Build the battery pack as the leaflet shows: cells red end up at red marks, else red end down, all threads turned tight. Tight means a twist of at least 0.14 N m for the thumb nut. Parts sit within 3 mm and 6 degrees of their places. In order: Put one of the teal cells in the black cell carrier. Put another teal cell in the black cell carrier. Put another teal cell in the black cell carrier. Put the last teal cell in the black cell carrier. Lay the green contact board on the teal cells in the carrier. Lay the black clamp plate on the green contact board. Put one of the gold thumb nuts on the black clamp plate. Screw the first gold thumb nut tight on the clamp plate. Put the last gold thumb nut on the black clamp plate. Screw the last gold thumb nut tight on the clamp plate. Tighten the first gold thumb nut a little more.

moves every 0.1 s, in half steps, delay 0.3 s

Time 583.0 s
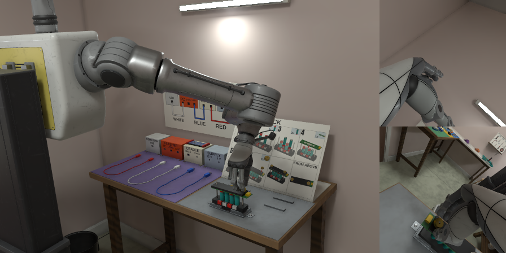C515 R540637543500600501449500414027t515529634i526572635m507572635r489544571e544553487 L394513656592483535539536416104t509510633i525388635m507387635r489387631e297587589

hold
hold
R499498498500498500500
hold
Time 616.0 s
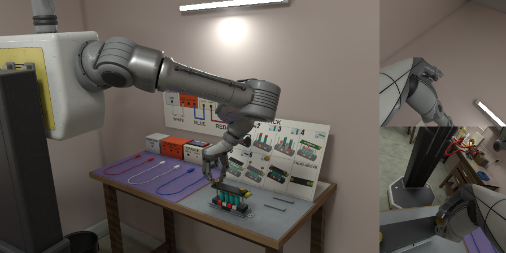C515 R518638561501600499400501498013t516535634i525565636m507564635r489545563e545551490 L394513656592483535539536416104t509510633i525388635m507387635r489387631e297587589

R498500497504602499500t501514496r500501499e475526405
R493500498504600499500t500514496e446582396
R493500498504602499500t500514496
R494498499504606499500t501515495m500495497e396640420
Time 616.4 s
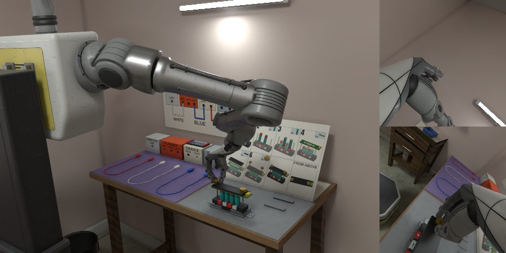C515 R519638561500600498430502571013t516535634i525565636m507564635r489546561e545548470 L394513656592483535539536416104t509510633i525388635m507387635r489387631e297587590

R494498499505612496500t501516495
R496498498504616495500t501516495
R497498500502616496500t501516496i499494498
R496498501500616497500t500515496
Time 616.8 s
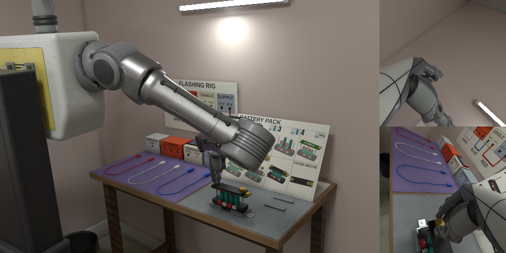C515 R518638561498600499497501600014t516534634i525564636m507564635r489546560e531569451 L394513656592483535539537416104t509510633i525388635m507387635r489387631e297587590

R496498501499616496500t500515496
R496498501499610496500t500515495i499493497e388584597
R496498501499594496500t500515495
R496496501498574497500t500514495
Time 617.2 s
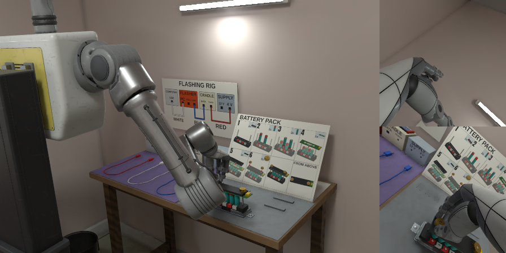C515 R518638560498600501572501569014t516535634i525565636m507564635r489546560e502599453 L394513656592483535539536416104t509510633i525388635m507387635r489387631e297587590

R497496500499552498500t500514496
R497498500499532498500t500514496
Rt500513496
Rt500514496
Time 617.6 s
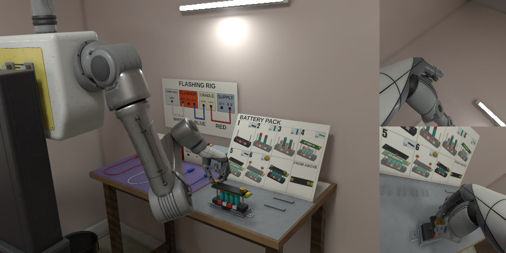C515 R518638561500600501599500513013t516536634i526565635m507565635r489546560e482612471 L394513656592483535539536415104t509510633i525388635m507387635r489387631e297587590

Rt500513496
Rt500513496
Rt500507498i499496499m500496499
Rt500501500i500500501m500499500
R499496498500496500500t500499500i500501500m500501500
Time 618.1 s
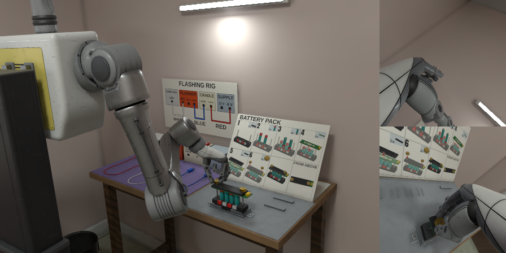C515 R518639561500600500600500504014t516536634i526565635m507565635r489546560e478613476 L394513656592483535539536416104t509510633i525388635m507387635r489387631e297587590

R499496498500494500500
R499496498500490500500t500499499i500501499m500501499
R499496498500484500500t500499500
R499494498500468500500t499495500i500505500m500505500r500500501e532486466
R500492497500450500500m500506500r500498505
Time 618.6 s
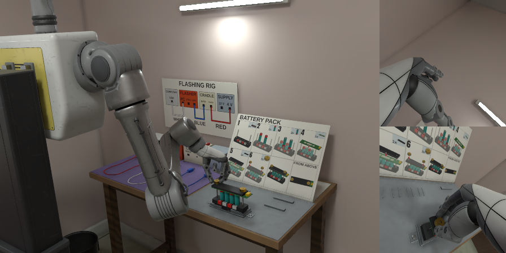C515 R518638561500600500600500507017t516534634i526567636m507567636r489546560e479613475 L394513656592483535539536416104t509510633i525388635m507387635r489387631e297587590

R500494497501428502500r500497507
R502498496501404502500m500501500r500497507e594440409
R502498496501390502500r500499506
R502498496501386502500r500500504
